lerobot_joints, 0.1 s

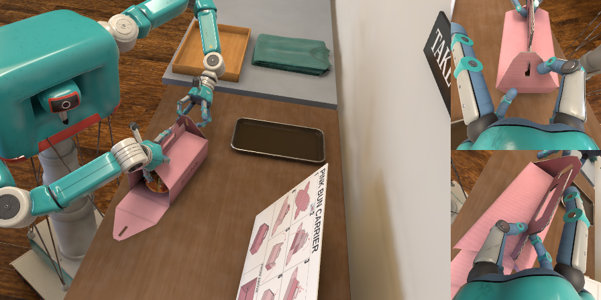R joints 60 16 -49 90 89 -69 55, 381 116 116, -26 72 -64, 96 28 -8, 0, tips 0 -5 119, 76 0 122, 0 9 120, -75 0 121. L joints 58 105 -83 128 -22 31 -138, 342 288 125, 22 -78 -58, -57 -59 57, 48, tips 0 31 114, 95 0 110, 0 -30 111, -95 0 109. Torso joints 402. Base. Camera 1077 -527 975, -44 61 -66, 77 63 8
{"right_j1.pos": 60.1, "right_j2.pos": 15.9, "right_j3.pos": -49.2, "right_j4.pos": 90.2, "right_j5.pos": 88.9, "right_j6.pos": -68.8, "right_j7.pos": 55.3, "right_grip.pos": 0, "right_thumb_x.pos": 0.0, "right_thumb_y.pos": -4.7, "right_thumb_z.pos": 119.0, "right_index_x.pos": 75.9, "right_index_y.pos": 0.0, "right_index_z.pos": 122.0, "right_middle_x.pos": 0.0, "right_middle_y.pos": 8.6, "right_middle_z.pos": 120.1, "right_ring_x.pos": -75.5, "right_ring_y.pos": 0.0, "right_ring_z.pos": 121.5, "left_j1.pos": 57.7, "left_j2.pos": 105.2, "left_j3.pos": -82.5, "left_j4.pos": 128.3, "left_j5.pos": -22.2, "left_j6.pos": 30.6, "left_j7.pos": -137.7, "left_grip.pos": 38, "left_thumb_x.pos": 0.0, "left_thumb_y.pos": 30.7, "left_thumb_z.pos": 113.5, "left_index_x.pos": 95.2, "left_index_y.pos": 0.0, "left_index_z.pos": 109.5, "left_middle_x.pos": 0.0, "left_middle_y.pos": -30.2, "left_middle_z.pos": 111.1, "left_ring_x.pos": -95.4, "left_ring_y.pos": 0.0, "left_ring_z.pos": 109.3, "t1.pos": 402.5, "forward.pos": 0.0, "left.pos": 0.0, "turn_left.pos": 0.0}

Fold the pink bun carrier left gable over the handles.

{"right_j1.pos": 60.2, "right_j2.pos": 15.6, "right_j3.pos": -49.2, "right_j4.pos": 89.4, "right_j5.pos": 88.9, "right_j6.pos": -68.8, "right_j7.pos": 54.8, "right_grip.pos": 0, "right_thumb_x.pos": 0.0, "right_thumb_y.pos": 0.3, "right_thumb_z.pos": 116.0, "right_index_x.pos": 75.8, "right_index_y.pos": 0.0, "right_index_z.pos": 121.4, "right_middle_x.pos": 0.0, "right_middle_y.pos": -4.7, "right_middle_z.pos": 111.7, "right_ring_x.pos": -75.5, "right_ring_y.pos": 0.0, "right_ring_z.pos": 121.4, "left_j1.pos": 57.8, "left_j2.pos": 105.1, "left_j3.pos": -82.5, "left_j4.pos": 128.3, "left_j5.pos": -22.3, "left_j6.pos": 30.6, "left_j7.pos": -137.6, "left_grip.pos": 38, "left_thumb_x.pos": 0.0, "left_thumb_y.pos": 30.7, "left_thumb_z.pos": 113.6, "left_index_x.pos": 96.3, "left_index_y.pos": 0.0, "left_index_z.pos": 108.7, "left_middle_x.pos": 0.0, "left_middle_y.pos": -30.3, "left_middle_z.pos": 110.9, "left_ring_x.pos": -96.7, "left_ring_y.pos": 0.0, "left_ring_z.pos": 108.0, "t1.pos": 402.3, "forward.pos": 0.0, "left.pos": 0.0, "turn_left.pos": 0.0}
